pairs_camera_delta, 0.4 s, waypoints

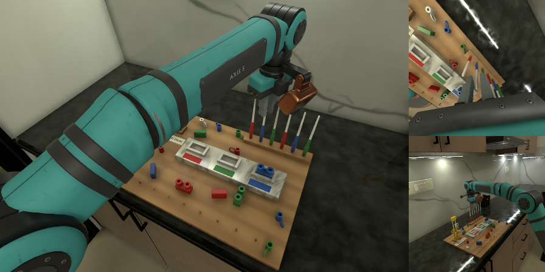R 171 -73 648, 6 69 73, 84 -43 34, 16. Camera 587, -6 -69 -72

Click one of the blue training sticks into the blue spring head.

position x=+0 y=+1 z=+1 grip=-16
